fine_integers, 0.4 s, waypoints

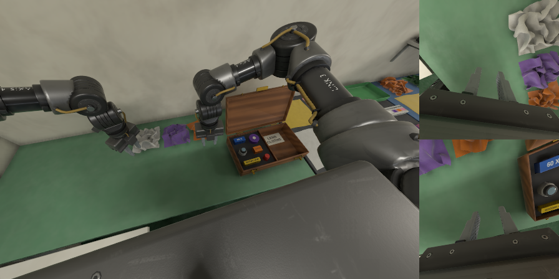R 456 -122 174, -1 0 -100, -14 -99 0, 40. L 509 201 183, -1 0 -100, 78 -63 -1, 32. Base. Camera 119 -21 711, 54 -17 -83, -29 -96 0
45575,-12247,17358,31301,-2202,-85,4019,50941,20140,18277,-28310,-13517,54,3186,0,0,0

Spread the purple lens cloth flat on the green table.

48134,-11449,14760,29920,-9609,-42,4019,55786,15991,14209,-26309,-17199,19,3186,-2,0,-4
